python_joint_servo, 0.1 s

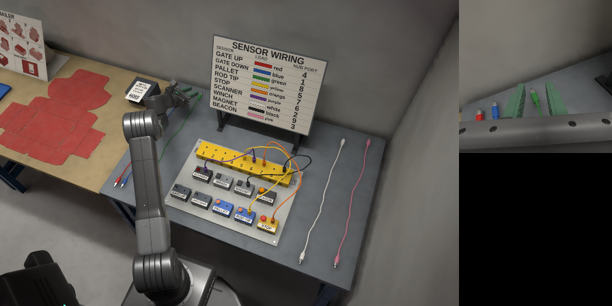R joints -27 71 59 -96 42 -53, 850 247 910, 85 -31 -43, -36 -93 -6, 31. Torso joints 463. Base. Camera -119 -367 2116, 49 24 -84, 34 -94 -6
arm.servo_j([-0.473, 1.245, 1.027, -1.682, 0.726, -0.933])
arm.gripper.move(0.031)
torso.move(0.463)
base.move(0.000, 0.000, 0.000)

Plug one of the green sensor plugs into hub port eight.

arm.servo_j([-0.437, 1.310, 0.946, -1.685, 0.617, -1.049])
